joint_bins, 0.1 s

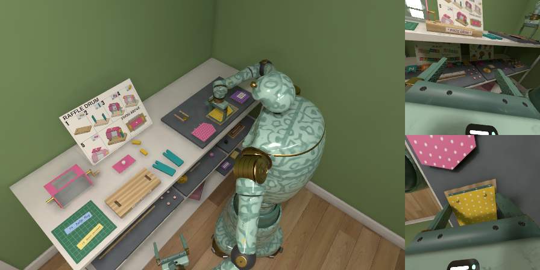R joints 86 56 -94 114 -131 95 -47, 433 -251 51, 0 1 -100, 98 -20 0, 99. L joints -25 43 22 61 -58 98 -156, 282 505 -25, 77 -64 -7, -64 -77 -4, 110. Torso joints 304. Base. Camera 10 786 1132, 29 -59 -75, -87 -49 4

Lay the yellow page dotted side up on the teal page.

127 128 128 128 127 127 129 212 128 128 128 128 128 128 128 255 128 128 128 128
